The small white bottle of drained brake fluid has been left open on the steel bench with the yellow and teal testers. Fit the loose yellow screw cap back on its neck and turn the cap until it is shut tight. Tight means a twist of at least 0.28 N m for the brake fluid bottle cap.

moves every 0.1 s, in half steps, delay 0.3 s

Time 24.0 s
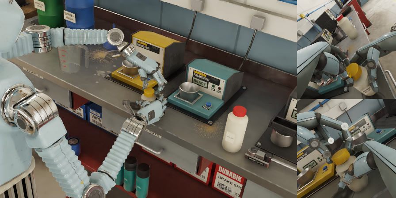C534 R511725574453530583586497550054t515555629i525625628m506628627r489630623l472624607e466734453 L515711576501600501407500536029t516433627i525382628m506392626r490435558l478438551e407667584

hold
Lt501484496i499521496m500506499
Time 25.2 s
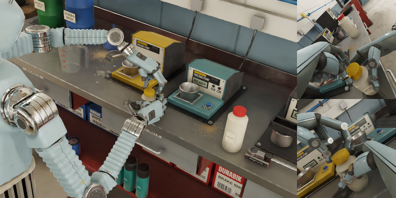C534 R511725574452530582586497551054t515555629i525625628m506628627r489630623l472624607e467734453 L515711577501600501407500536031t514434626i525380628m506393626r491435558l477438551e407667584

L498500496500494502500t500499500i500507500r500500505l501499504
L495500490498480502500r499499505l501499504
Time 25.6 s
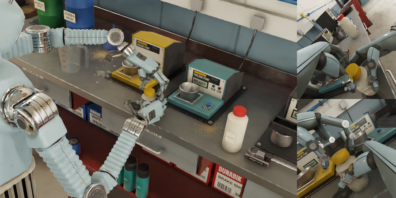C534 R511725575451530582586498552054t515556629i524625628m506628627r489630623l472624607e467734453 L515711576501600501407500536059t516448628i525370628m506374627r492438565l478441557e407667584

L498500496498446500500t500495500i500505500m500505500r500500502l501500502e490474507
L502500498498454498500l501500501
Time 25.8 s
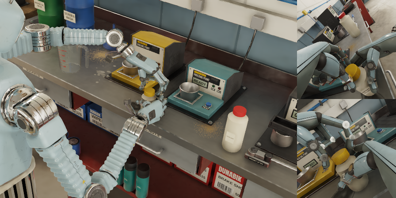C534 R511725575451530582586498552054t515556629i524625628m506628627r489630623l472624607e467734453 L514712575500600500404499529055t516447628i525375627m506375628r491437568l479440560e405666585

L502498498500468498500i500505500m500505499
L500498498500484500500t500496499i500505500m500505499
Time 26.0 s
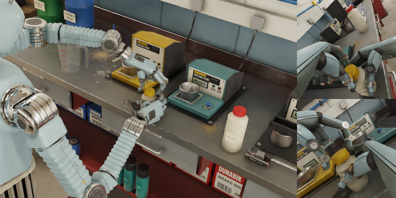C534 R511725575451530582586498552054t515556629i524625628m506628627r489630623l472625607e467734453 L514712575499600501400499510054t516446628i525376627m506375628r491437570l479440562e403661588

Li500505500m500505500
Lt500496499i500499500m500505500
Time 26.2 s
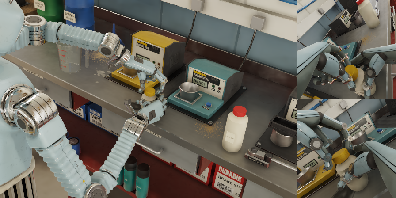C534 R511725575451530582586498552055t516556628i524626628m506628627r488630623l472625607e467734453 L514712575500600500400500492047t516443628i525379627m506379628r491437571l479440563e403660588

L498500502t500498500i500501500m500501500
Lt500492499i500506499m500505499r499500497l501500498
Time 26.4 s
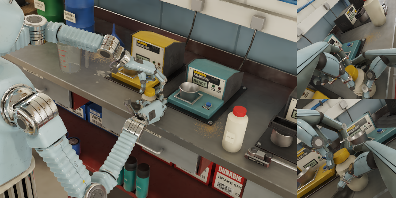C534 R511725575451530582586498552055t516556628i524626628m506628627r488630623l472625607e467734453 L514712574500600500401500485043t516441628i525381627m506382627r491437571l479440563e403660587

Lt500486499i499512499m500509498r500501496l501500496
L498500502t501483498i499512499m500511498
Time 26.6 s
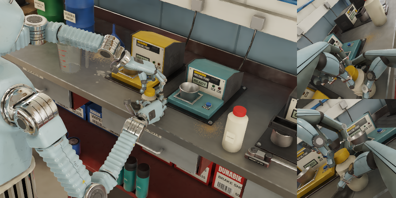C534 R511725575451530582586497552055t516556628i524626628m506628627r488630623l472625607e467734453 L514711574500600500401500485040t516439627i525382627m506384627r491437571l479440563e403660587

Lt501482497i499514498m500512497r500500496l501500496
Lr500500496l501500497
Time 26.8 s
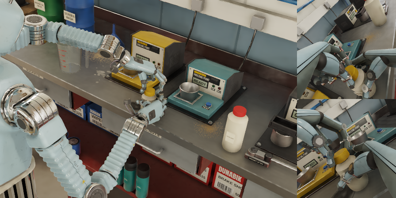C534 R511725575451530582586498552055t516556628i524626628m506628627r488630623l472625607e467734453 L514712574500600500401500485038t516438627i526383627m506384627r491437570l479440561e403660587

Lr499500496l501500497
Lt501484498r499500496l500500497
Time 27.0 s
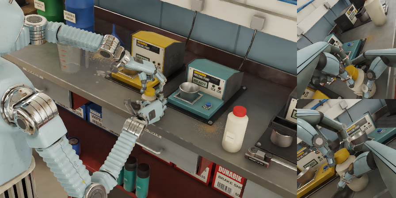C534 R511725575451530582586497552055t516556628i524626628m506628627r488630623l472625607e467734453 L514711574500600500401500485037t516437627i526383627m506384627r491438568l480440559e403660587

hold
Lr500500497l500500497
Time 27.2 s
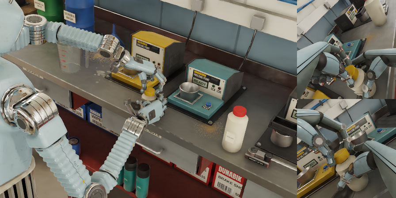C534 R511725575451530582586498552055t516556628i524626628m506628627r488630623l472625607e467734453 L514711575500600500401500485036t516436627i527383627m507384627r491438565l480439557e403660587

L498500500500502500500
L498502500500518500500i498514498r500499498l501499497
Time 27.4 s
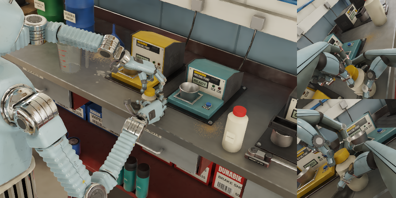C534 R511725575451530582586498552055t516556628i524626628m506628627r488630623l472625607e467734453 L514711575500600500401500485036t516436627i527383627m507384627r491438563l479439555e403660587

L498502502500538500500
L498500502500544500500
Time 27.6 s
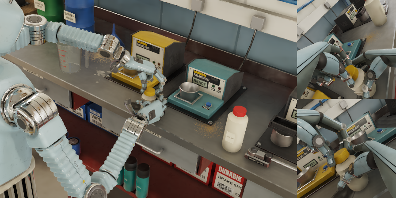C534 R511725575451530582586497552055t516556628i524626628m506628627r488630623l472625607e467734453 L514711575500600500401500485036t516436627i527383627m507384627r491439561l479439553e403660587

L500500500500540500500m500511498r499498499l500499499
L500500498500534500500
